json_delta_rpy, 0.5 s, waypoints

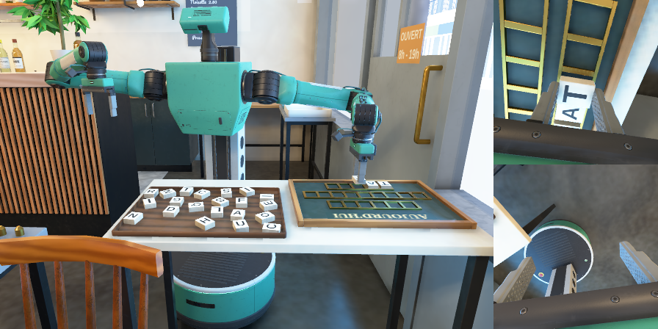R 387 -299 255, 0 0 -100, -18 -98 0, 110. L 297 620 54, 0 0 -100, -97 -23 0, 43. Base. Camera 1423 530 429, -92 -25 -30, -26 97 -1

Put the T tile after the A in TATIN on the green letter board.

{"right": {"position": {"x": -0.1, "y": -0.1, "z": 0.1}, "rotation": {"roll": 0.1, "pitch": 0.0, "yaw": 0.0}}, "left": {"position": {"x": -0.5, "y": 0.0, "z": -1.2}, "rotation": {"roll": 0.0, "pitch": 0.1, "yaw": -0.5}, "grip": 0.31}, "base": {"forward": 0.0, "left": 0.1, "turn_left": 0.0}}
